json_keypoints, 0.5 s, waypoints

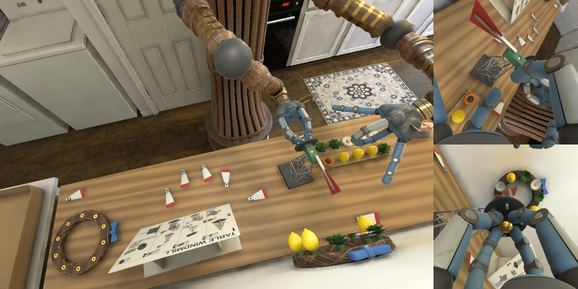R 669 84 1038, 100 6 -1, 6 -91 41, 20, tips 0 -19 178, 20 -1 179, 1 20 179, -20 1 178. L 760 202 1112, 4 -76 -64, 5 -64 77, 30, tips 0 24 163, 146 0 158, 0 -25 163, -146 0 157. Base. Camera 989 -268 1754, -47 2 -88, 20 98 -9
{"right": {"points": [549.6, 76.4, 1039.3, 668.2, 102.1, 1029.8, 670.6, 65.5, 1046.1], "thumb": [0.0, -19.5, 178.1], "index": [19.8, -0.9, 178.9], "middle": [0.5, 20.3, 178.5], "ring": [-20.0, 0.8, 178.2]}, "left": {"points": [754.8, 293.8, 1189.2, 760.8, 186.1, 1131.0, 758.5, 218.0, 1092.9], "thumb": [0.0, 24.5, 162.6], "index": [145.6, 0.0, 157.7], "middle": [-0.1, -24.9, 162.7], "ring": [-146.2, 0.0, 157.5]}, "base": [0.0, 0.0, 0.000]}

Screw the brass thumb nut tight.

{"right": {"points": [548.3, 76.5, 1039.1, 666.7, 103.8, 1028.5, 669.4, 64.1, 1046.7], "thumb": [0.0, -21.7, 178.2], "index": [21.0, -0.6, 179.1], "middle": [0.7, 22.7, 178.6], "ring": [-22.1, 0.9, 178.1]}, "left": {"points": [754.9, 293.7, 1189.1, 760.9, 186.1, 1130.9, 758.7, 218.0, 1092.9], "thumb": [0.0, 24.5, 162.5], "index": [145.3, 0.0, 158.5], "middle": [-0.1, -24.7, 162.2], "ring": [-146.2, 0.0, 157.6]}, "base": [0.1, 0.0, 0.000]}
